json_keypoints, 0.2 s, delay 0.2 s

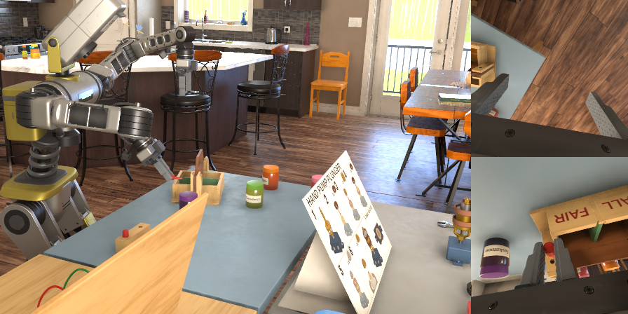R 371 8 86, 61 2 -79, -1 100 2, 15. L 350 390 304, 0 0 -100, 0 100 0, 110. Base. Camera 744 -1573 629, -9 95 -28, 99 11 2
{"right": {"points": [298.3, 6.2, 181.1, 371.2, -8.9, 85.5, 371.0, 25.6, 86.1]}, "left": {"points": [349.7, 390.3, 424.5, 349.7, 455.3, 304.5, 349.9, 325.3, 304.4]}, "base": [0.0, 0.0, 0.000]}

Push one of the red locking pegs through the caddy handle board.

{"right": {"points": [305.0, 5.8, 170.8, 382.4, -1.4, 78.9, 381.8, 18.8, 79.0]}, "left": {"points": [349.7, 390.3, 424.5, 349.7, 455.3, 304.5, 349.9, 325.3, 304.5]}, "base": [-0.3, 0.0, 0.000]}
